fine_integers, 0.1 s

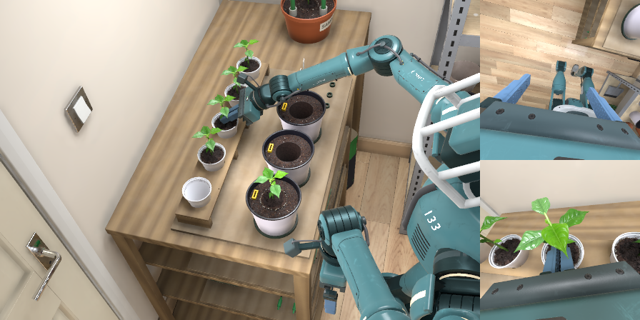R 708 -352 954, 82 20 -54, 23 -97 0, 5. L 280 178 1125, 0 0 -100, -1 -100 0, 110. Base. Camera 227 649 2111, 26 -57 -78, -95 -29 -11
70753,-35180,95371,-26459,-3133,-14385,475,27952,17759,112535,-31408,114,34,11000,0,0,0

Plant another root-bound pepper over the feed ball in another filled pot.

70693,-35259,97522,-26469,-3133,-14373,670,27972,17762,112517,-31408,115,36,11000,9,9,0
